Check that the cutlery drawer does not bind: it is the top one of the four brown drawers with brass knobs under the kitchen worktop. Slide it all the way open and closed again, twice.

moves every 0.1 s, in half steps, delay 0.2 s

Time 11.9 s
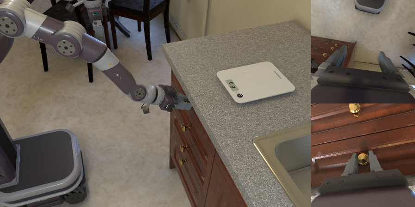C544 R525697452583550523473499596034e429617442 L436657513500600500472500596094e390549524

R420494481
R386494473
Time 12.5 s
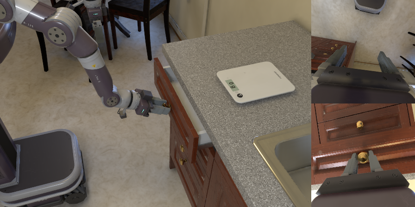C544 R501696446583550523473500596034e428603437 L436657512500600500472500596094e390549524

R390500473
R387500472
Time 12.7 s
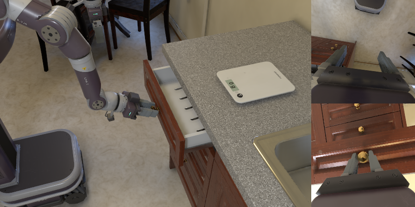C544 R490696442584550523473500596034e426600433 L436658513500600500472500596094e390549524

R387500472
R388500474e470506441 Le502504499
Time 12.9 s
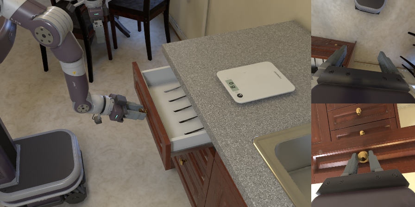C544 R478696439584550523473500596034e423599429 L437658513500600500472500596094e390549524

R388500474
R390500473
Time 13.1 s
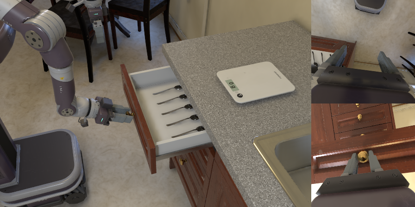C544 R466696436584550523473500596034e420598423 L436657513500600500472500596094e390549524

R387500472
R387500472
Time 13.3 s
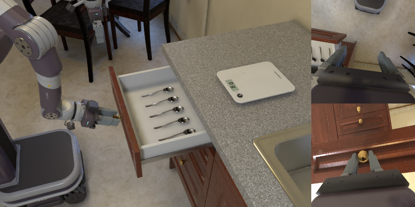C544 R455696432584550524473500596034e416599416 L436658513500600500472500596094e390549524

R387500472
R387500472
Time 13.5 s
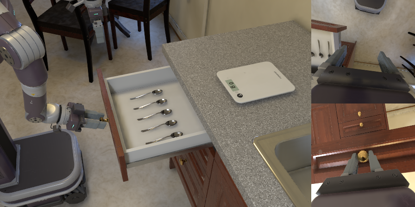C544 R443696429583550524473500596034e409600407 L436658513500600500472500596094e390549524

R394500475
R406498479
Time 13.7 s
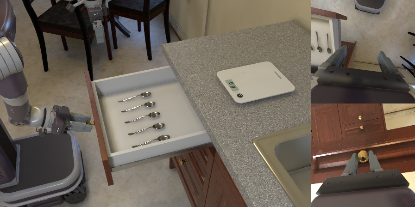C544 R431696426583550524472500596034e399602397 L436658513500600500472500596094e390549524

R426498483
R441498487
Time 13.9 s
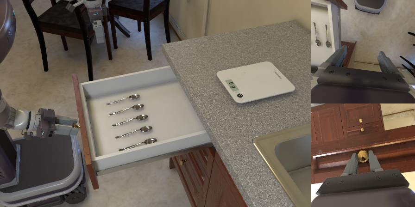C544 R420696423583550524473500596034e384603388 L436657513500600500472500596094e390549524

R458498492
R473498496
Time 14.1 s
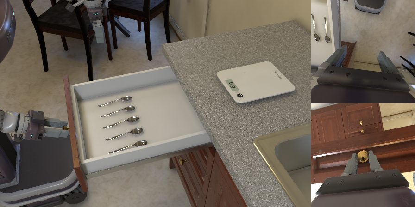C544 R413696420583550524473500596034e372603383 L436657513500600500472500596094e390550524

R487498499
hold
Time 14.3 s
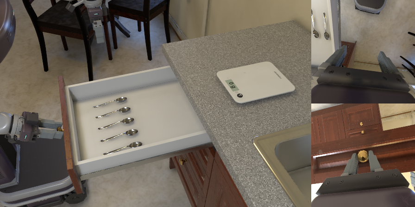C544 R409696419583550524473500596034e364603381 L436657513500600500472500596094e390550524

hold
hold
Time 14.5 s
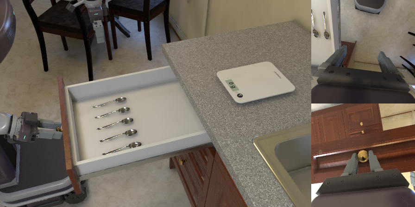C544 R409696419583550523473500596034e363603381 L437658513500600500472500596094e390550524

R512498507
R535500513
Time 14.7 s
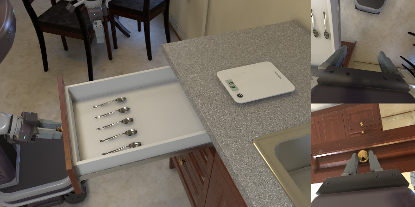C544 R409696419583550523473500596034e363603381 L436658513500600500472500596094e390550524

R571500520
R597500526
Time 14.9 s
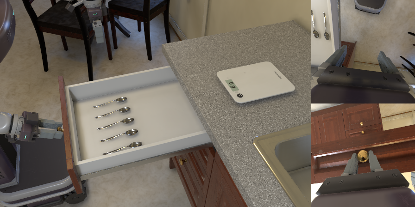C544 R411696420583550523474500596034e365603381 L436657513500600500472500596094e390550524

R609500530
R611500529
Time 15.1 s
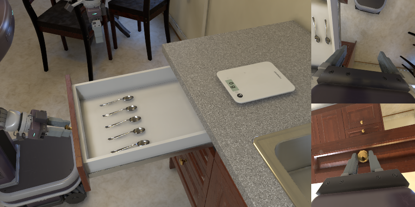C544 R419696422584550522474500597034e376603385 L435657513500600500472500596094e390550524

R609502530
R608502528
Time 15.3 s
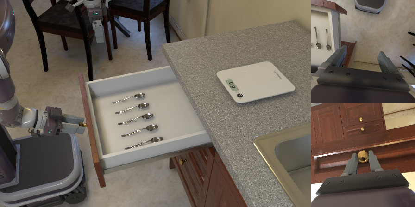C544 R431696426584550523474500597034e392602393 L436657513500600500472500596094e390550524

R608502528
R611500529
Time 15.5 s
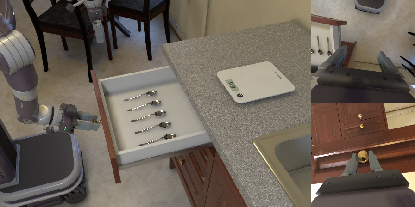C544 R443696429584550523474499597034e405601403 L436657513500600500472500596094e390550524

R612500531
R609500530
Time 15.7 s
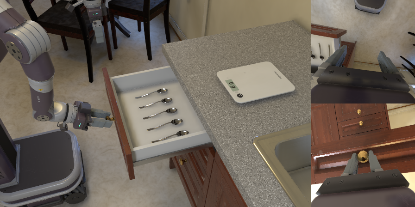C544 R455696432584550523474499596034e413600412 L436657513500600500472500596094e390550524

R608500528
R608500528
